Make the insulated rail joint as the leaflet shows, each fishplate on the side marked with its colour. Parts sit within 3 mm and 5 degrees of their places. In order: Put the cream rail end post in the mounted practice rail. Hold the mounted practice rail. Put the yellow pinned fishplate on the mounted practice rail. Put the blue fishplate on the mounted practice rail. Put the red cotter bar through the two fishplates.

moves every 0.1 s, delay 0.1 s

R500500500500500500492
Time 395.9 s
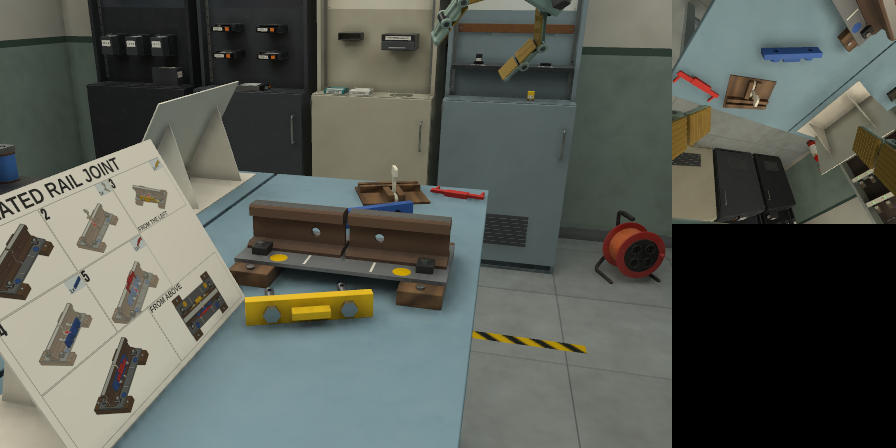C520 R567526566447576537416460463176e667368490

R498503503498503500500
R496509509495507500473
R492518517491513500500
R488525524487519500467
R486530529484523500500
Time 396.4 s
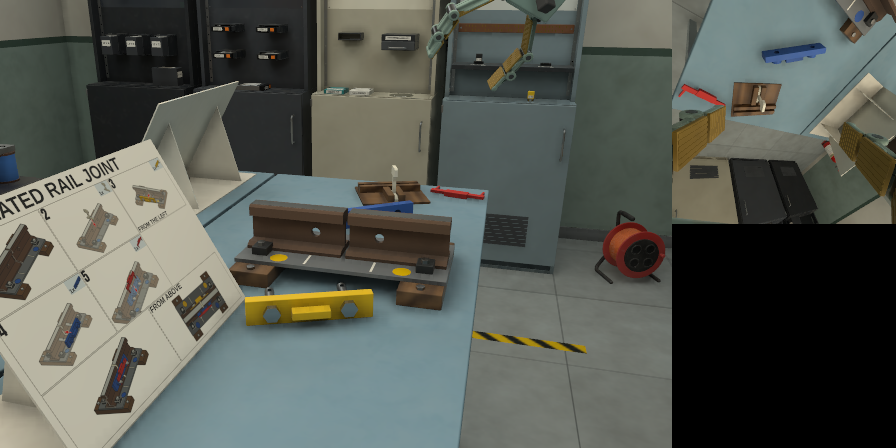C520 R565530570451579537413457475149e662370494

R486531531483525501500
R486531533483527502480
R486532534483528502500
R485534535482529503470
R484534534482529504500
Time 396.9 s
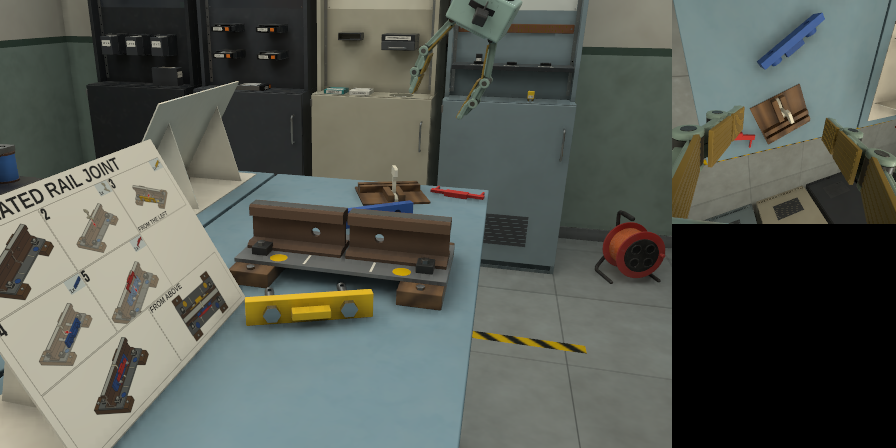C520 R556549588468591527418459539104e644383511

R484534534483529504475
R484535533483528504500
R484534532482528505481
R484533532482527506500
R484530530483525506494
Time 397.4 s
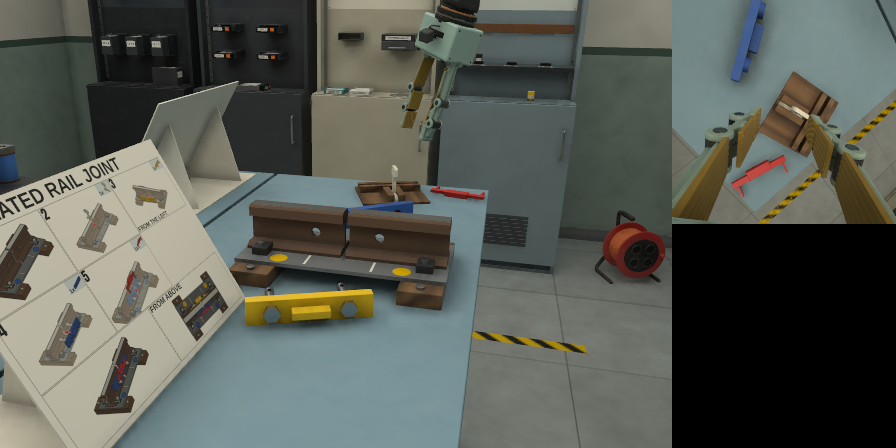C520 R547568606473596509456480587061e631404535

R486527526486522505500
R490521520489517505500
R493513513493511505500
R496507508496506504500
R498502503
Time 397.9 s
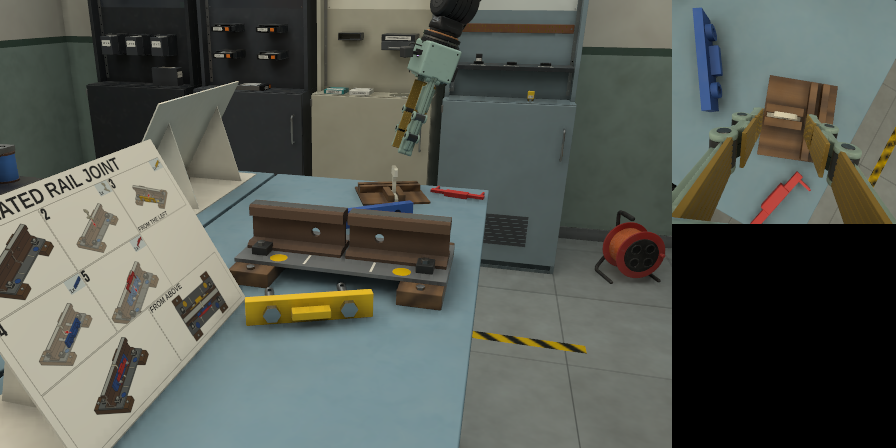C520 R541580617469595496488500599058e626422552

hold
hold
hold
R496512499
R493522499
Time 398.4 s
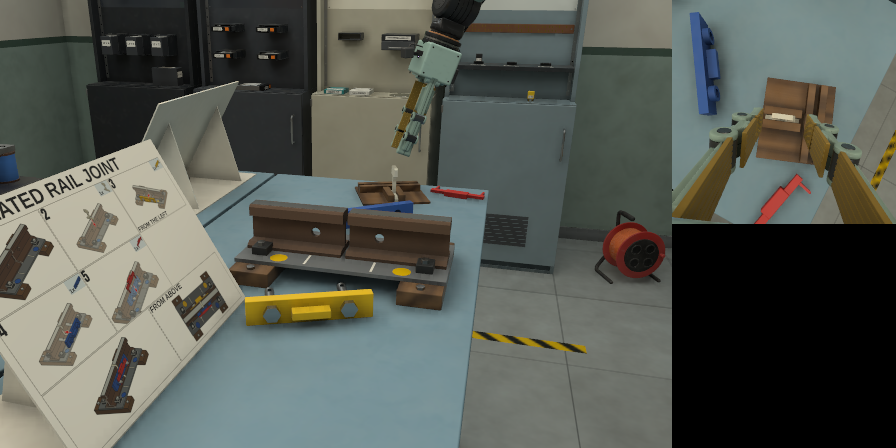C520 R541580618467594496489500599058e626422554

R491527499
R493520499
R495514499
R497510500501501500500
R499504500
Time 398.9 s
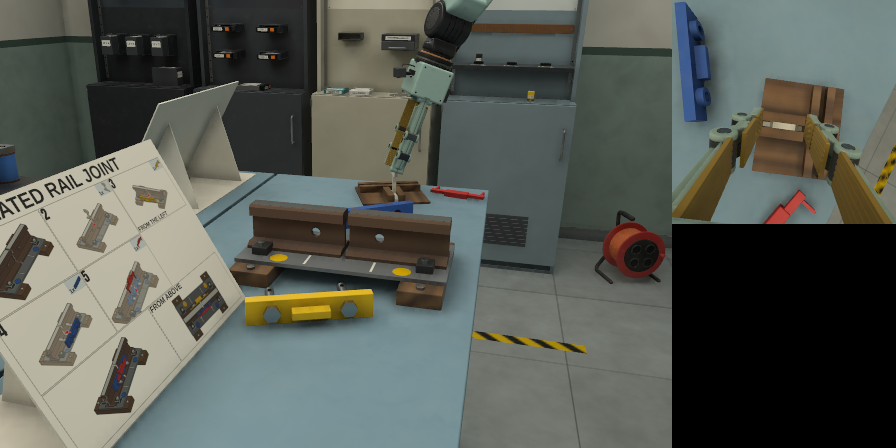C520 R537592617468595496489500599058e621430556

hold
hold
R500499500500500500477
hold
hold
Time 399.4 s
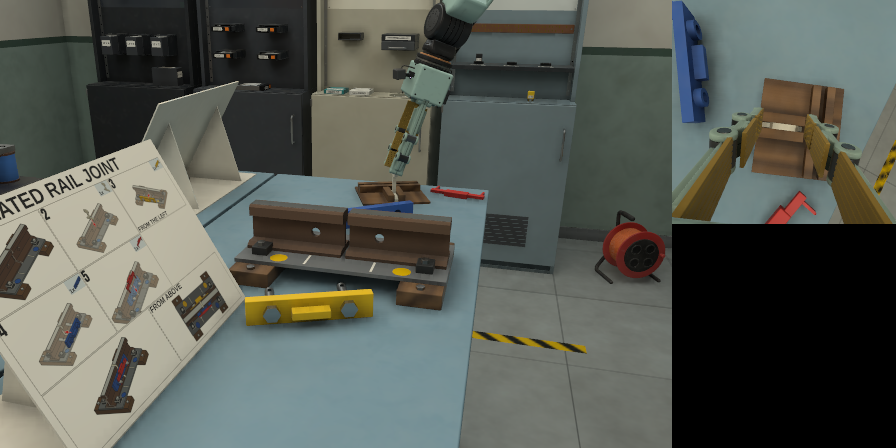C520 R537592617468595497489500599058e621430556

hold
hold
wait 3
R500489500
R500478500
R501474500
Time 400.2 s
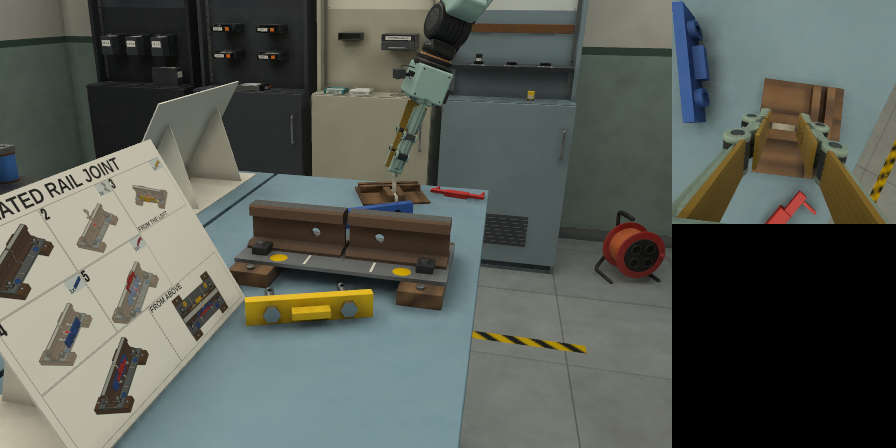C520 R537591617468595497489500599037e621429556

R500481500
R500491500
hold
hold
hold
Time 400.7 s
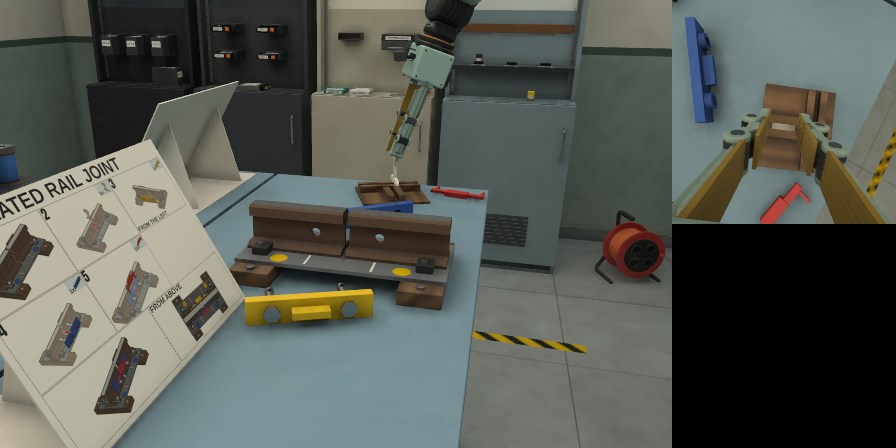C520 R537582617468595497489500599037e624424553

R500499500
hold
R500499500
hold
hold
hold
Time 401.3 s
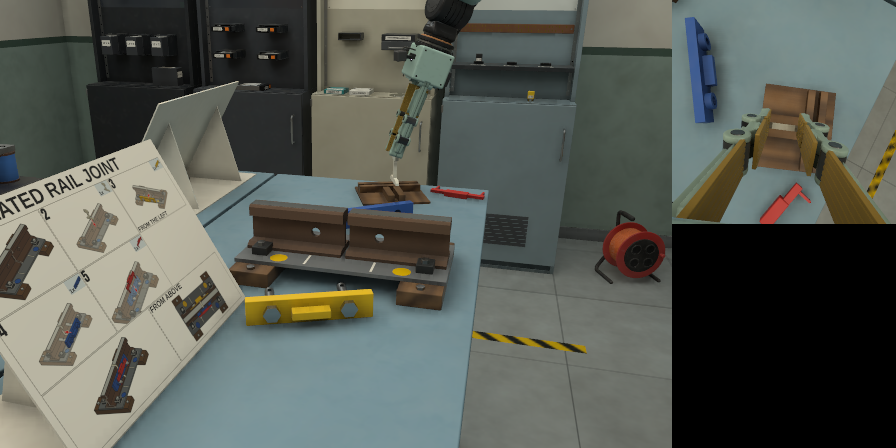C520 R537582617468595497489500599037e624425553

R497497490502501500500
R493494478504502501500
R488490462506504500500
R485488452506506500500
R483486444506507500500
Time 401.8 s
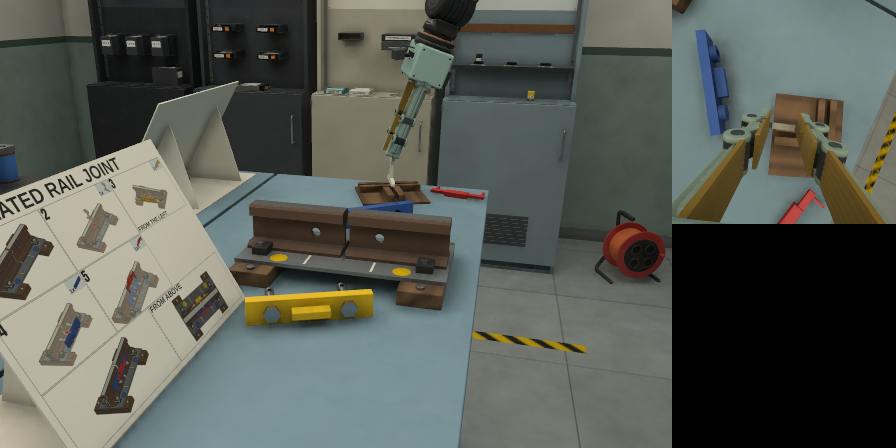C520 R533579606467594504494494600037e622418545

R483485442505507499500
R482485441503506499500
R482486442502506499500
R483486442501506499500
R482486442500505499500
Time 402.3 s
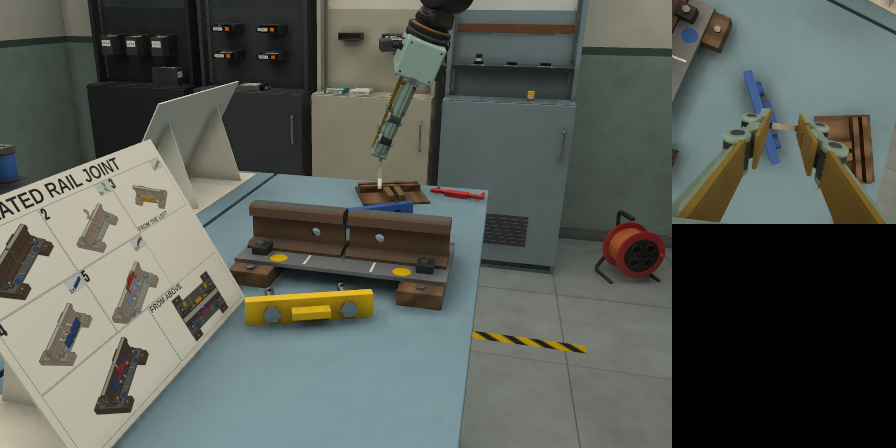C520 R524571574467593516507485599037e617404520

R482486442499505499500
R482485442497505499500
R482486442496505499500
R483486442495505499500
R483487441494505499500
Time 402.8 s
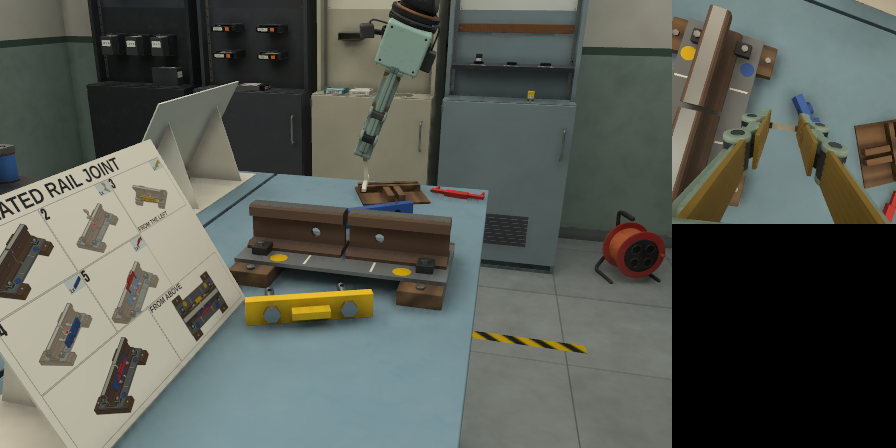C520 R515564546469593518516487598037e614397498

R482487442493505499500
R482487443492505497500
R481492448491504495500
R482504467491503490500
R485513487491501485500
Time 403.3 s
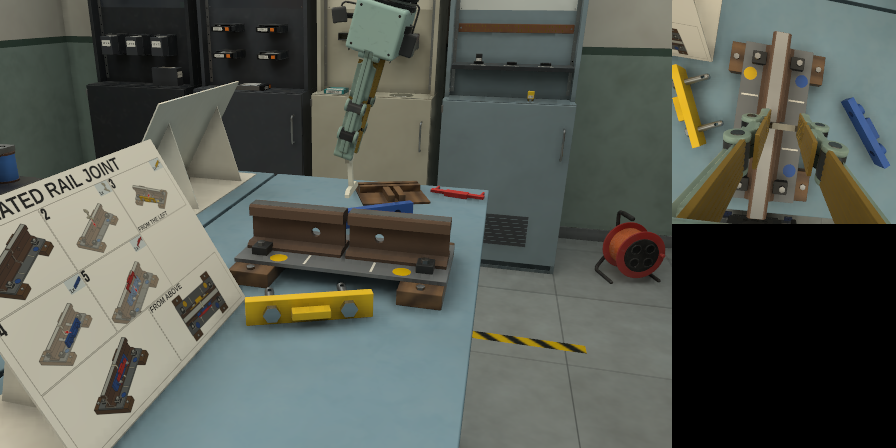C520 R506557515475596511525495597037e610395483

R489516498493500486500
R493513501495500491500
R497507501497500496500
R498505502
R500503500
